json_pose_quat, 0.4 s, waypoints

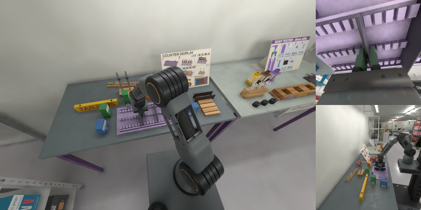R 460 214 52, 0 0 -100, 9 -100 0, 12. Base. Camera 14 157 709, 61 -8 -79, -13 -99 0
{"arm": {"position": [0.460, 0.214, 0.052], "rotation": [0.001, 0.999, 0.045, -0.001], "gripper": 0.012}, "base": [0.000, 0.000, 0.000]}

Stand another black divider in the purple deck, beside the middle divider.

{"arm": {"position": [0.461, 0.209, 0.117], "rotation": [0.001, 0.999, 0.049, -0.001], "gripper": 0.022}}
